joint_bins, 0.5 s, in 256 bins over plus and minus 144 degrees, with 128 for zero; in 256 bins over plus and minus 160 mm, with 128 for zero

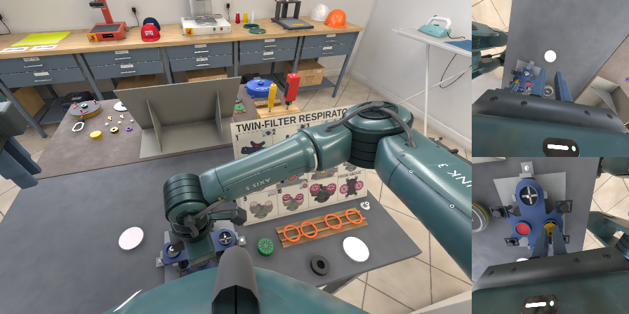R joints 83 0 -105 105 -100 77 -5, 286 78 98, 0 1 -100, -92 -39 0, 11. L joints 126 80 -104 125 -73 104 -19, 325 334 319, 0 0 -100, 91 42 0, 18. Torso joints 499. Base. Head 0 45. Camera 111 0 570, 71 0 -70, 0 -100 0

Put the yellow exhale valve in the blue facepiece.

127 127 128 127 127 128 128 17 128 128 128 128 128 128 128 43 128 128 128 128 128 128
